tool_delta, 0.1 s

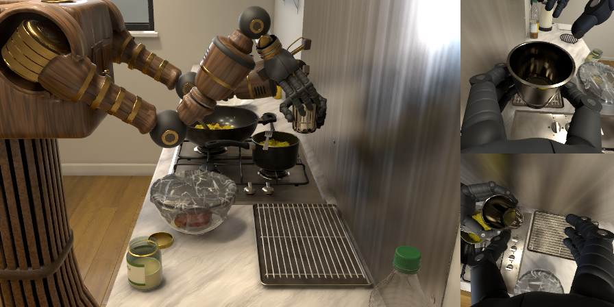R 181 310 1183, 53 84 15, 27 1 -96, 93, tips 0 -56 145, 23 54 147, 0 55 147, -23 55 146. L 215 387 1274, 1 38 -93, -100 0 -1, 63, tips 0 42 145, 23 -36 147, 0 -39 146, -23 -38 147. Camera 647, 0 36 93, 100 -1 0

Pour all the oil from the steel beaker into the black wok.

R500500500500500500501t500499500i500500500m500500500r500500500 L484518443496500500485t500465490i500520496m500522496r500521496
